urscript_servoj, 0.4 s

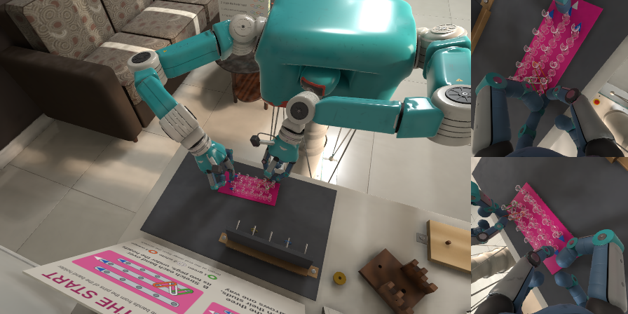R joints 65 68 -49 106 -74 72 -40, 475 -209 40, 3 52 -85, -3 -85 -52, 6, tips 0 0 123, 20 0 91, 0 19 91, -19 0 91. L joints 104 19 -82 98 -110 71 -2, 438 -102 27, 40 -24 -89, -34 -94 10, 0, tips 0 3 121, 19 0 91, 0 -8 123, -19 0 91. Torso joints 292. Base. Camera 831 -58 649, -56 -21 -80, -27 96 -6
servoj([1.1296, 1.1894, -0.8586, 1.8415, -1.2923, 1.2521, -0.7033]) # right
rq_move(244) # right
set_thumb([0.000, 0.000, 0.123]) # right
set_index([0.020, 0.000, 0.091]) # right
set_middle([0.000, 0.019, 0.091]) # right
set_ring([-0.019, 0.000, 0.091]) # right
servoj([1.8175, 0.3307, -1.4394, 1.7127, -1.9259, 1.2369, -0.0395]) # left
rq_move(255) # left
set_thumb([0.000, 0.003, 0.121]) # left
set_index([0.019, 0.000, 0.091]) # left
set_middle([0.000, -0.008, 0.123]) # left
set_ring([-0.019, 0.000, 0.091]) # left
set_torso([0.292])
set_base([0.000, 0.000, 0.0000])

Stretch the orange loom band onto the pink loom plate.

servoj([1.1152, 1.1706, -0.8850, 1.8325, -1.3207, 1.2461, -0.7023]) # right
rq_move(241) # right
set_thumb([0.000, 0.000, 0.124]) # right
set_middle([0.000, 0.020, 0.091]) # right
servoj([1.8466, 0.2844, -1.4639, 1.6753, -1.9226, 1.2502, -0.1251]) # left
set_thumb([0.000, -0.001, 0.118]) # left
set_index([0.019, 0.000, 0.090]) # left
set_middle([0.000, -0.001, 0.119]) # left
set_ring([-0.019, 0.000, 0.090]) # left
set_torso([0.291])
set_base([0.000, 0.000, -0.0003])
